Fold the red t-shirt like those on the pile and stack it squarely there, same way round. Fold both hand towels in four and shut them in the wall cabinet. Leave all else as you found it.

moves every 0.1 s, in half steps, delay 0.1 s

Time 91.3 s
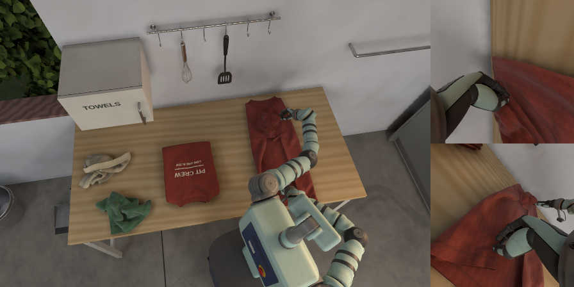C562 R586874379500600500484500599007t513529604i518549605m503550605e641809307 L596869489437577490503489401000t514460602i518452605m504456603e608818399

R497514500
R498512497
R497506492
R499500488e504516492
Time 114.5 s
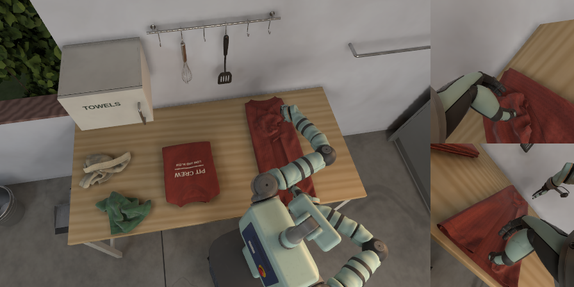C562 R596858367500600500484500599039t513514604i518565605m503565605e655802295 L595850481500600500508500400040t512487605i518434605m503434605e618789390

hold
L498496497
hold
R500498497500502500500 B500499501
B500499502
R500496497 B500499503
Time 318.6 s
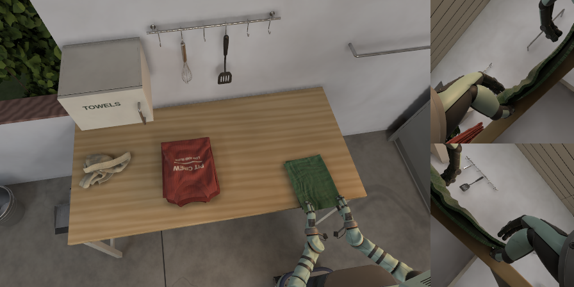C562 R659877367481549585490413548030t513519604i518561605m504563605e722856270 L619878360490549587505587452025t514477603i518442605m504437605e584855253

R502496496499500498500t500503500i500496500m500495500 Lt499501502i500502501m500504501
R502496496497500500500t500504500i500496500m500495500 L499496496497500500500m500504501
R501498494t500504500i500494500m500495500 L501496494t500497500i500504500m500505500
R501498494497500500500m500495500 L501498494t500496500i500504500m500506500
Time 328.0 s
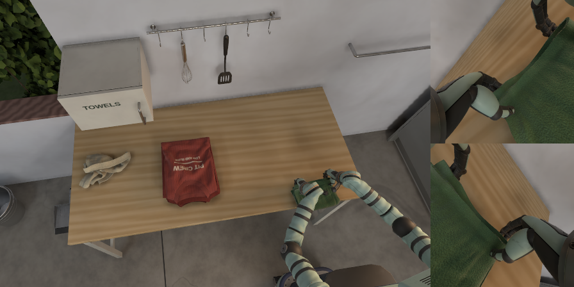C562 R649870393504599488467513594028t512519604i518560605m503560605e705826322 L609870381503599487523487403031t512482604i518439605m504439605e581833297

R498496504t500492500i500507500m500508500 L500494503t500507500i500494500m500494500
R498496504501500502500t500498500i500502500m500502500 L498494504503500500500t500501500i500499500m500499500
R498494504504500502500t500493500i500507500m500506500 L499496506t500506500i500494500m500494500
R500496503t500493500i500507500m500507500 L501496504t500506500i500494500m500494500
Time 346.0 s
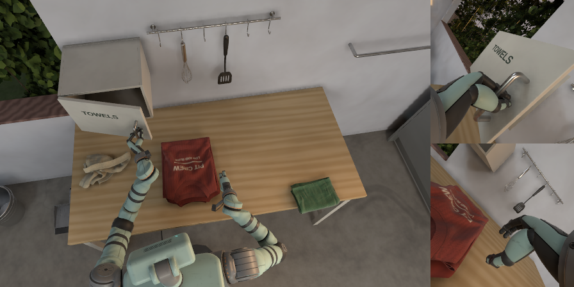C562 R509837378494591542486458590050t513508604i518571605m503571605e567841298 L417777414523500597597500477000t512467604i518456606m503458606e399828322

L493496469502508499500t502487495i498512495m501505497e477514484
Lt504475487i498520490m501510495
Lt505469481i498525486m501512493
Lt504476487i499519490m500508496
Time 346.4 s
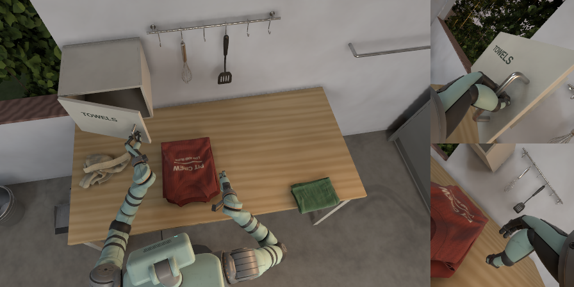C562 R508837378494591542486458590050t513508604i518571605m503571605e567841298 L416777410526500597597500474000t512463603i517459605m504461604e396830320

L500498497t503486493i499513494m500504498
L499498484500506500500t501495497i500506497m499501499
L493496466500512500500t499503500i500501500m497498501
L485496454500514500500
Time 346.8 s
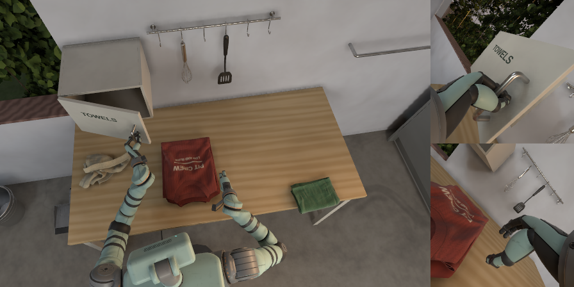C562 R509837378493591542486458590050t513508604i518571605m503571605e567841298 L416777408529500596596500471000t512463603i519459605m504461604e395830319

L480496450500514500500
L479498449501514502500e458516468
L478498447501516502500e453514467
L476496448500516500500e456514465
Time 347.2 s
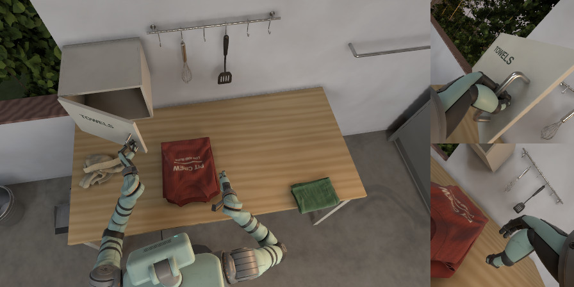C562 R508837378493591542486458590050t513508604i518571605m503571605e567841298 L412777398540500592592500460000t512466603i519458605m503460605e388835313

L474496452500516500500i500503499e458512464
L472496453500516500500m501500500e454508462
L470498453500514500500t500499500e450506459
L467496452500514500500i499503499
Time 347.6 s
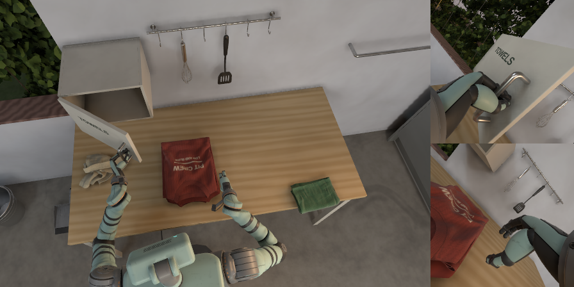C562 R509837378493591542486458590050t513508604i518571605m503571605e567841298 L406777387551500586586500449000t512466603i519459605m503460605e378837305

L466496455500516500500m500501500
L465496456500516500500
L463496457502516499500
L463498460502516499500t500498500i499503499e441484436
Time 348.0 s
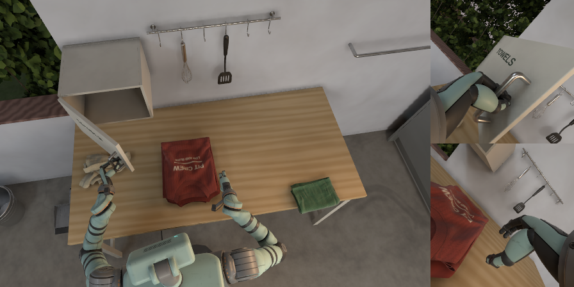C562 R508837378493591542486458590050t513508604i518571605m503571605e567841298 L397777377563500578578500437000t512466603i519459605m503460605e363837291

L461498461501514502500
L459496463501514502500
L459496465500516500500t501498499
L471496476500510500500
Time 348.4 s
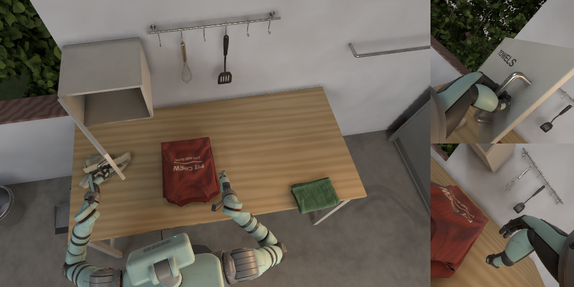C562 R508837378494591542486458590050t513508604i518571605m503571605e567841298 L390777370570500571571500430000t512466604i518459605m503460605e354833280

Li499504498
Li499504499
L504498499500500500500
Li500501500m500500499
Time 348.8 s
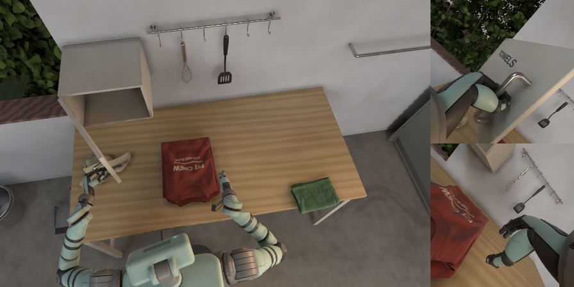C562 R508837378494591542486458590050t513508604i518571605m503571605e567841298 L387777368573500569569500427000t512466603i518459605m503460605e350831274

L499498496i500503499
L484498487500506500500m500501500
L464498476500514500500
L451496468500516500500
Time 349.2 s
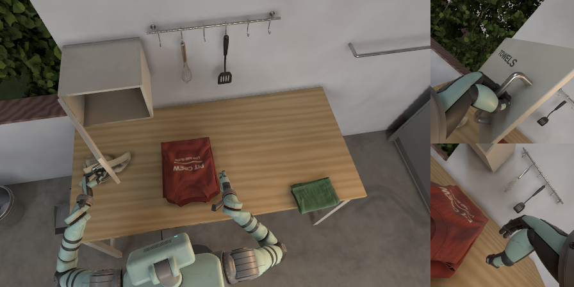C562 R508837378493591542486458590050t513508604i518571605m503571605e567841298 L384778366576500565565500424000t512466603i518459605m503460605e346828268

L448496468500518500500
L446496472500518500500
L447496476502516499500e485472457
L446496479502516499500e497492478
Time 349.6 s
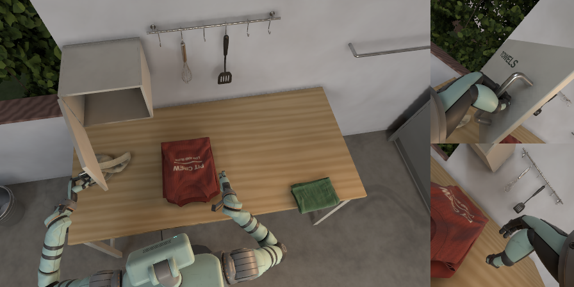C562 R508837378494591542486458590050t513508604i518571605m503571605e567841298 L372777360584500555555500416000t512466603i518459605m503460606e340819255

L445496480500518500500e504504495
L444496483500518500500i499502499m500500499
L445498484500518500500
L445498487500518500500i499503499
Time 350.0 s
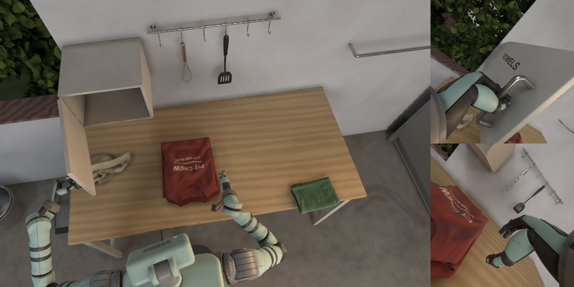C562 R508837378494591542486458590050t513508604i518571605m503571605e567841298 L359778356590500543543499410000t512466603i518459605m503460605e341819256

L444496490501518502500i500502500
L448496492501518502500
L452496494500516500500
L458496495500514500500t501495499i499505498m501502499
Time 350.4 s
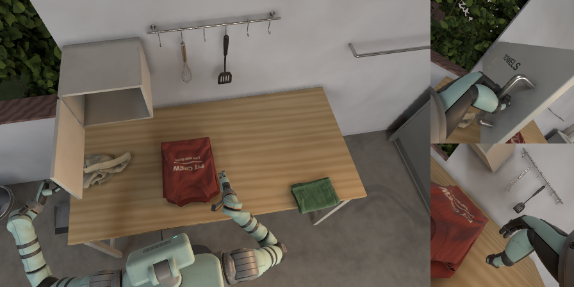C562 R508837378494591542486458590050t513508604i518571605m503571605e567841298 L348778354595500532532500405000t512466603i518459605m503460605e339818260

L460496499500512500500t501493498i499506498
L461496500500512500500e494486536
L461496500500512500500t502493498e498490543
L464496501500510500500e500490546
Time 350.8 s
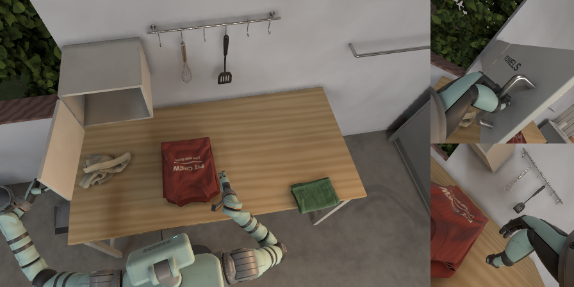C562 R508837378494591542486458590050t513508604i518571605m503571605e567841298 L339778354598500522522500402000t511465603i518460605m504460605e337814266

L465494502500510500500e500484546
L469496504500510500500e500480549
L470496506500510500500e500476549
L482496503e500482532
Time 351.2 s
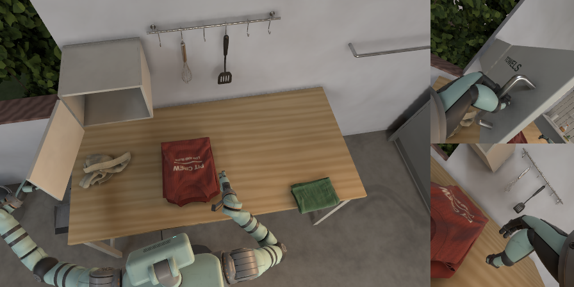C562 R508837378494591542486458590050t513508604i518571605m503571605e567841298 L330777355599499513513500401000t512465603i518460605m504460605e337809279

L494496499e498492511
Li499504498m500501499e500498503
hold
hold
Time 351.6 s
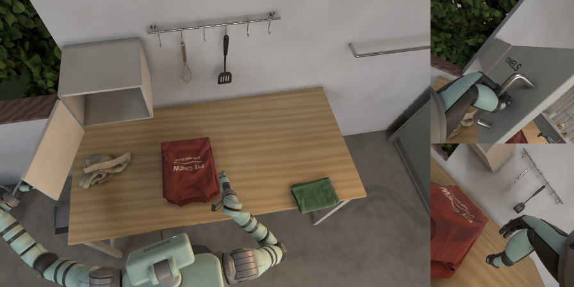C562 R508837378494591542486458590050t513508604i518571605m503571605e567841298 L328777355599500512512500401000t512465603i518459605m504459605e337808281

Lt501496499i499503499m500500499
Lt501499500i500499500m500498500e503504508
L502496499t501508501i500491500m500490500
Lt501503501i500496500m500496500e504504512
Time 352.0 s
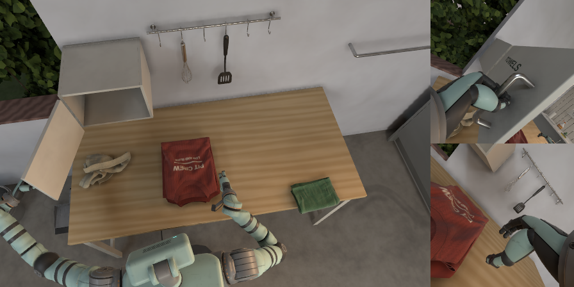C562 R508837378494591542486458590050t513508604i518571605m503571605e567841298 L328777355599499512512500401000t512465604i518456605m504456605e338808282

L500496497t501508501i500492500m500492500
Lt500502500i500497500m500498500e505506511
Lt500507500i500493500m500493500
Lt500502500i500498500m500499500
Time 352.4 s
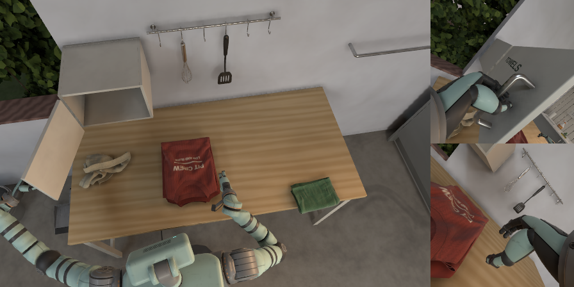C562 R508837378494591542486458590050t513508604i518571605m503571605e567841298 L328777355599499513513500401008t513471604i518450605m504450605e338809283

L500496497t500507500i500494500m500494500
L500496497501498502500t500502500i500498500m500498500
Lt500507500i500493500m500493500
L500496497t500502500i500498500m500498500
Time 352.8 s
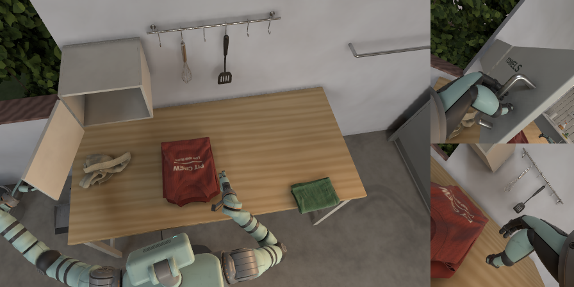C562 R508837378494591542486458590050t513508604i518571605m503571605e567841298 L328777355599500513513500401018t513476604i518446605m504446605e339809283

L492496496500494500500t500507500i500494500m500494500
L483496490500488500500t500501500i500499500m500499500
L479496488500486500500t500507500i500494500m500494500
L478496489500486500500t500501500i500499500m500499500
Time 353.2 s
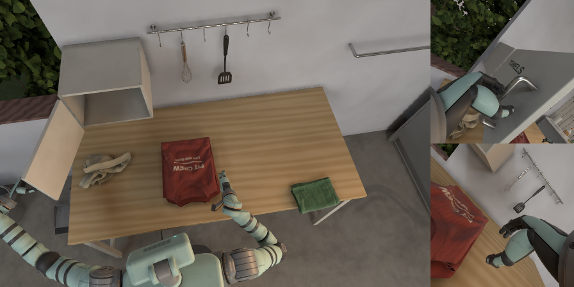C562 R508837378494591542486458590050t513508604i518571605m503571605e567841298 L324777354598500520520500402028t512481604i518441605m504441605e338810281

L478496489500486500500t500506500i500494500m500494500
L478496489500484500500t500501500i500499500m500499500
L478496489500484500500t500504500i500496500m500496500
L479496488500486500500t500501500i500499500m500499500
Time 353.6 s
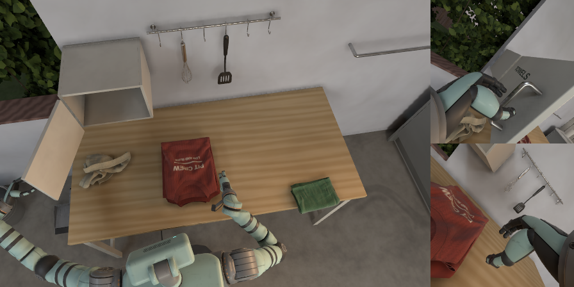C562 R508837378494591542486458590050t513508604i518571605m503571605e567841298 L318777352595500532532500405035t512484604i518437605m504437605e338811278

L489498464500484500500t500503500i500497500m500497500
L502498436500480500500i500499500m500499500e512544440
L509498418500480500500t500503500i499498500m500498500e519548429
L511498414500480500500e520544427
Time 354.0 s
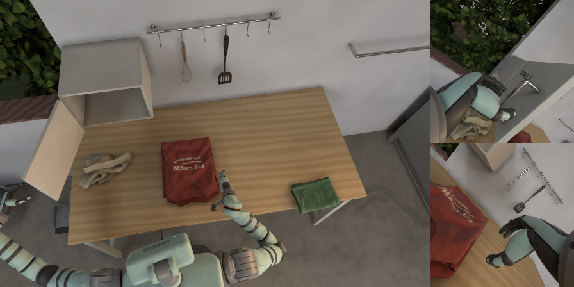C562 R508837378494591542486458590050t513508604i518571605m503571605e567841298 L317778344590500543543500410040t512487604i518435605m504435605e339816270

L509498415500480500500i500498500m500498500e524538430
L510500420500480500500
L508498445500488500500
hold
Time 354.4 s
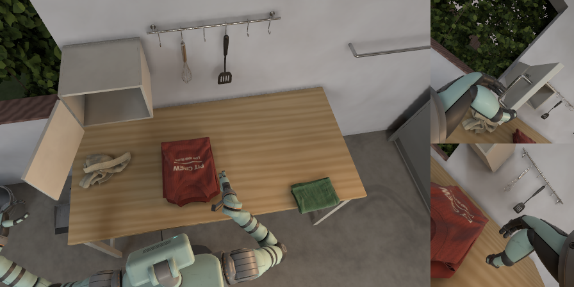C562 R508837378494591542486458590050t513508604i518571605m503571605e567841298 L318778326582500558558500418043t512488604i518433605m503433605e345825252

hold
hold
hold
hold
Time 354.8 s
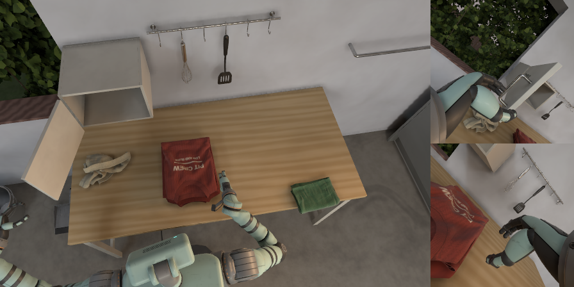C562 R508837378494591542486458590050t513508604i518571605m503571605e567841298 L318778326582500557557499418043t512488604i518433605m503433605e345825252

L505496497
L508496497
hold
hold
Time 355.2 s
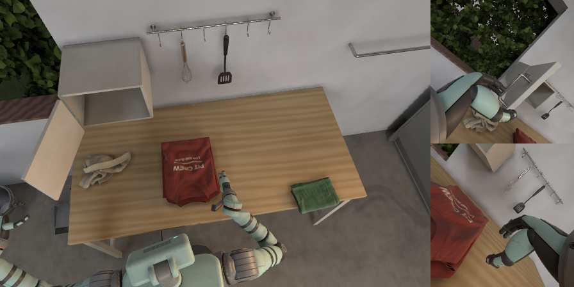C562 R508837378494591542486458590050t513508604i518571605m503571605e567841298 L318778326582500557557500418043t512488604i518433605m503433605e345825252

hold
B499497500
B497488500
B494477500
L515490497501500502500 B491466500
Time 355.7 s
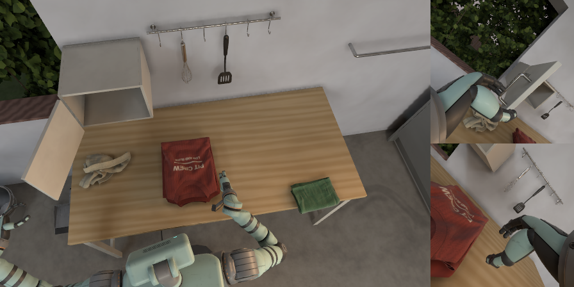C562 R509836378494591542486458590050t513508604i518571605m503571605e569841298 L319779326582500557557499418043t512488604i518433605m503433605e347825252

B488457500
B486449500
B485443500
B484439500
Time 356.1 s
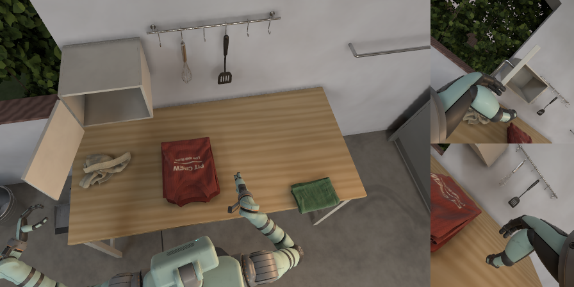C562 R533837375494591542486458590050t513508604i518571605m503571605e595841295 L343778323582500557557500418043t512488604i518433605m503433605e373826249

B484438501
L502496499 B484438501
B484441500
B485446500
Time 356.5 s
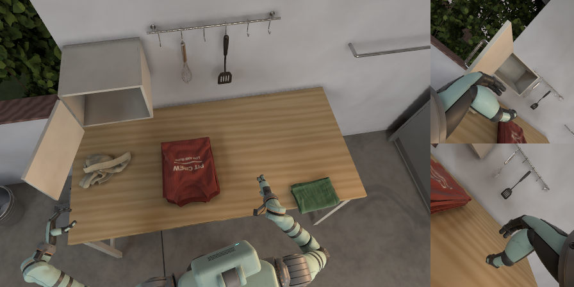C562 R560837372494591542486458590050t513508604i518571605m503571605e622841292 L371778320582500557557500418043t512488604i518433605m503433605e400825246

B488453500
B490462500
B492472500
B495482500
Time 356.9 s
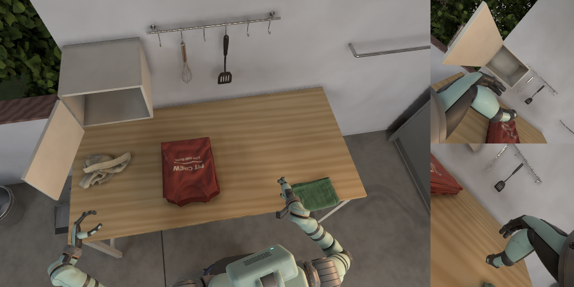C562 R580837370493591542486458590050t513508604i518571605m503571605e637841291 L390777318582500557557500418043t512488604i518433605m503433605e415826244

hold
hold
hold
hold
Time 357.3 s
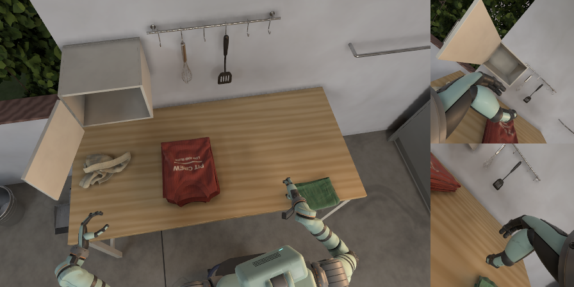C562 R584837370493591542486458590050t513508604i518571605m503571605e642841291 L394778317582500557557500418043t512488604i518433605m503433605e420825244

hold
hold
hold
hold
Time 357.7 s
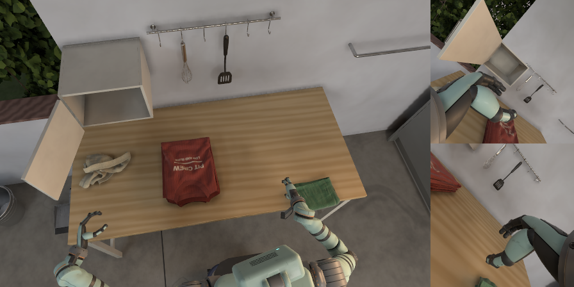C562 R583837370493591542486458590050t513508604i518571605m503571605e642841290 L394778318582500557557500418043t512488604i518433605m503433605e420825244

hold
B500499500
B499495500
B496487500
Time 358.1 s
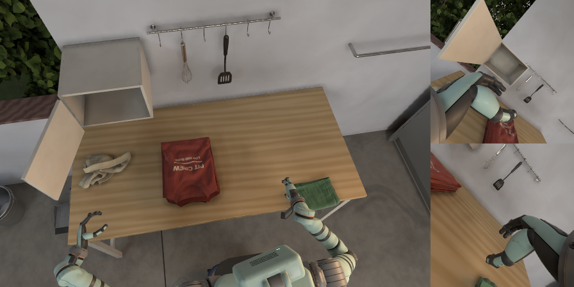C562 R583837370494591542486458590050t513508604i518571605m503571605e642841290 L393778318582500557557500418043t512488604i518433605m503433605e420825244

B494478500
B492470500
B490462500
B487455499
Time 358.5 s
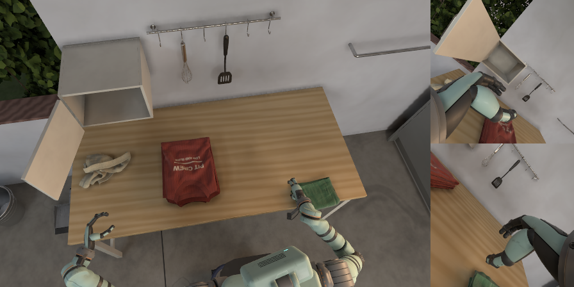C562 R592836369494591542486458590050t513508604i518571605m503571605e652841289 L402778317582500557557500418043t512488604i518433605m503433605e429826243

B486449499
B485444500
B484440500
B482437500
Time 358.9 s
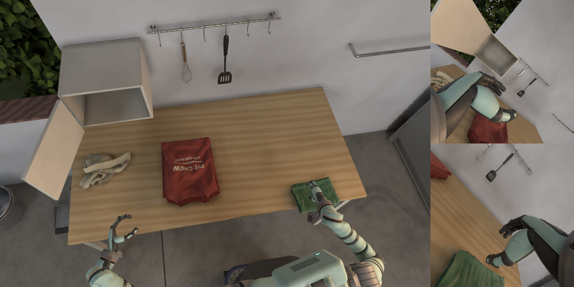C562 R615837366494591542486458590050t513508604i518571605m503571605e674841287 L425778314582500557557500418043t512488604i518433605m503433605e452826240

B482434500
B482433499
B482434499
B482436500
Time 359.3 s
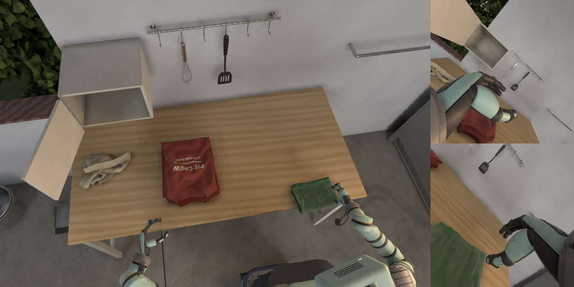C562 R645837363494591542486458590050t513508604i518571605m503571605e704841283 L455778311582500557557500418043t512488604i518433605m503433605e481826237

B483439500
B485443500
B486447500
B487453499
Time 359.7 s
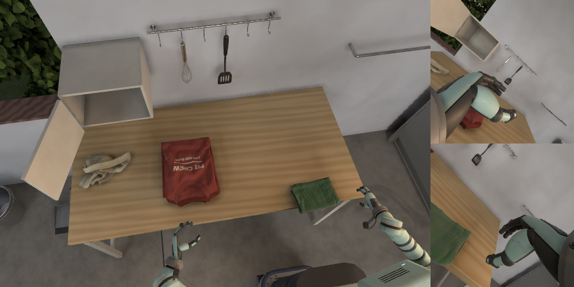C562 R673837360493591542486458590050t513508604i518571605m503571605e731841280 L484778308582500557557500418043t512488604i518433605m503433605e509826234

B489460499
B491468500
B493476500
B496485500
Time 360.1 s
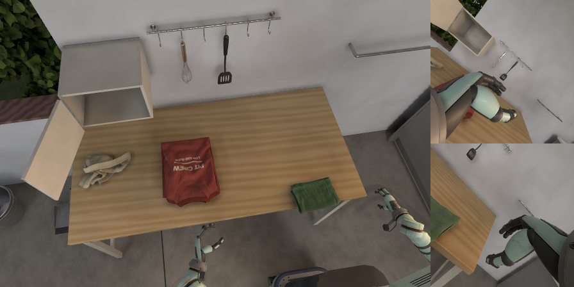C562 R694837357493591542487458590050t513508604i518571605m503571605e753841277 L505777306582500557557500418043t512488604i518433605m503433605e531826232

B498493500
hold
hold
hold
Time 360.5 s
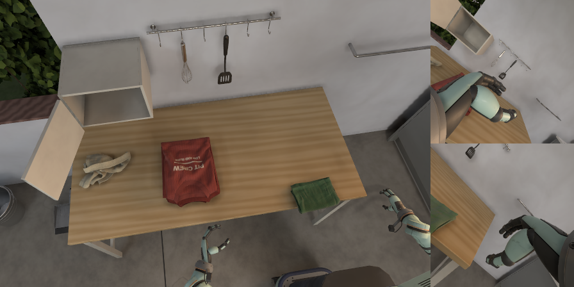C562 R696837357494591542486458590050t513508604i518571605m503571605e754841277 L506778306582500557557500418043t512488604i518433605m503433605e532825232

hold
hold
hold
hold
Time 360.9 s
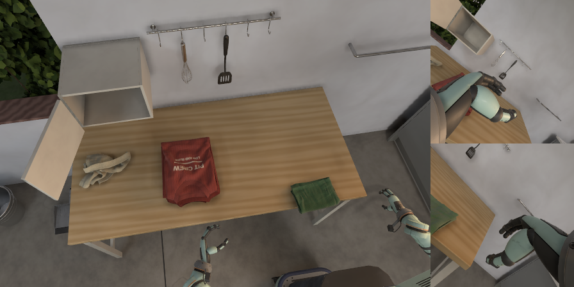C562 R696837357494591542486458590050t513508604i518571605m503571605e754841277 L506778305582500557557500418043t512488604i518433605m503433605e532825232

hold
R498502497503500500500 L516510506508506509500t501501500i500499500m500499500
R494506495t500499500i500501500m500501500 L532522514515512519500t501502500
R494508495504498502500 L537526518519514523500
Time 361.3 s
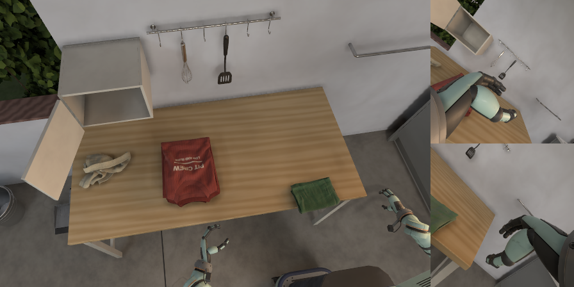C562 R696837357494590543487457589050t513508604i518571605m503571605e754842276 L508780307584501554554506416044t512489604i518432605m503432605e534828235

R493508497506498501500 L537526518519514523500i500499500m500499500
R492508496506500501500 L537526515518514522500t500501500
R494506495506500501500t500499500i500501500m500501500 L537524515518514522500t500501500i500499500m500499500
R494506495 L536524516519514523500
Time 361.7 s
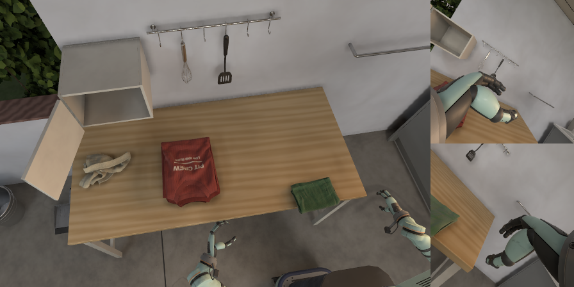C562 R693840356493589546486454588051t513507604i518571605m503572605e753843274 L516787310588509546542526413046t513490604i518431605m503431605e539834241

R494508495504498502500t500499500 L536526516519514523500t500501500i500499500m500499500e521518537
R494508495506498501500t500499500 L536526516518514522500t500501500
R494508495506500501500t500499500i500501500m500501500 L537526515518514522500t500501500i500498500m500499500
R492508496504500502500 L536526514518514522500t500501500
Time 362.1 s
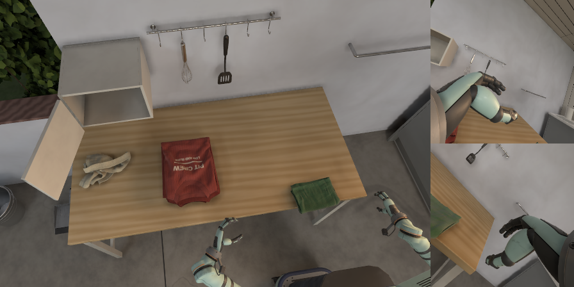C562 R692842356492587549486451586053t513507604i518572605m503572605e752844271 L524794314590519539527545415048t513491604i518431605m503430605e543838248

R492508496504498502500t500499500m500501500 L535526515518514522500t500501500m500498500
R492508496506498501500t500499500 L536524516519514523500t500501500
R494508495i500501500m500501500 L537526515519514523500t500502500
R494508495503500500500t500499500 L537526515518514522500e517508527
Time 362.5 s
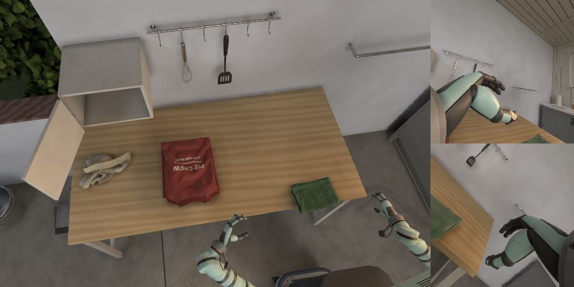C562 R690844355491585551486448584054t513506604i518573605m503573605e752845270 L531800317590528533512558419050t513492604i518429605m503429605e546839252

R494508495506500501500t500499500m500501500 L536526516518514522500i500499500m500499500
R492508496506500501500 L536524516518514522500
R492508496506498501500t500498500i500501500m500501500 L537524515518514522500t500501500i500498500
R494508495t500499500 L537526515519514523500
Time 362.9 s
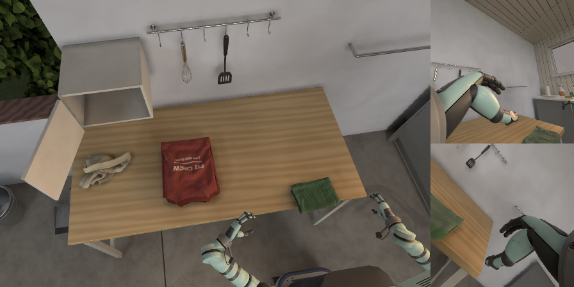C562 R688846355491583555486445582056t513505604i518574605m503574605e750846267 L539807322588539528491570429052t513493604i518428605m503428605e550841258

R494508495504500502500t500499500i500501500m500501500 L537526515519514523500t500501500m500499500
R492508496506500501500t500499500 L536526516518514522500t500501500
R492508496506500501500i500501500m500501500 L537528515518510522500t500502500i500499500m500498500e523508523
R492508496504498502500 L550536512511494519500e556528517
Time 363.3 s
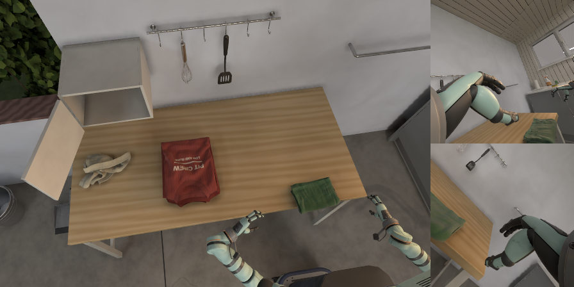C562 R686848354490582557486442580058t513504604i518574605m503575605e749847265 L546814325584549525474576440054t513494604i518427605m503427605e553842261

R494508495504498502500t500499500i500501500m500501500 L561544511505478514500t500502500i500498500m500498500e592544509
R494506495506500501500 L567548512502470510500e605546497
R494506495506500501500t500499500i500501500m500501500 L568550511502468510500t500502500i500498500m500498500e603540480
R492508496t500499500 L566552510504468512500e598532466
